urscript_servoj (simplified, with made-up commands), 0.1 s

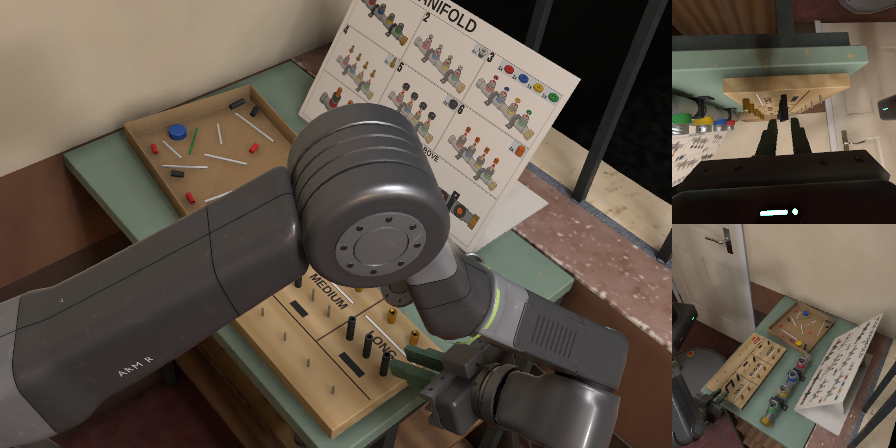R joints 51 67 59 46 97 41, 460 -314 81, 23 85 -48, -96 27 0, 19. Torso joints 471. Base. Camera -67 -443 855, 63 29 -72, 47 -88 7
servoj([0.8899, 1.1772, 1.0367, 0.8003, 1.6920, 0.7174])
rq_move(211)
set_torso([0.471])
set_base([0.000, 0.000, 0.0000])

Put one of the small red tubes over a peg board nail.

servoj([0.8525, 1.0623, 1.1147, 0.7446, 1.6009, 0.7853])
set_base([0.000, 0.000, -0.0002])
